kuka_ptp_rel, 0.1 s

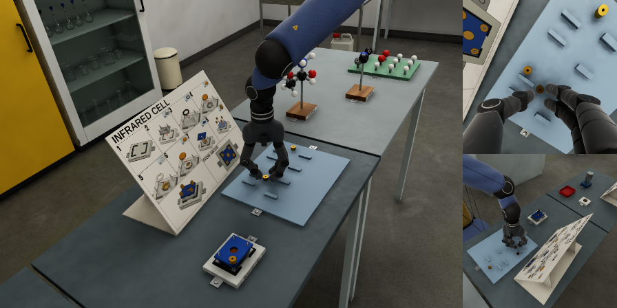R joints 116 7 -138 85 -47 29 -40, 874 -23 34, 0 1 -100, -88 -47 0, 17, tips 0 -21 177, 15 19 178, -15 19 178. Torso joints 622. Camera 491 718 684, 46 -69 -57, -86 -49 -10

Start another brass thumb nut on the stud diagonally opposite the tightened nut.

PTP_REL {A1 -0.69, A2 0.27, A3 0.72, A4 -0.33, A5 -0.81, A6 -0.55, A7 -0.56}
GRIP(17.1)
SET_torso({t1 1.0})
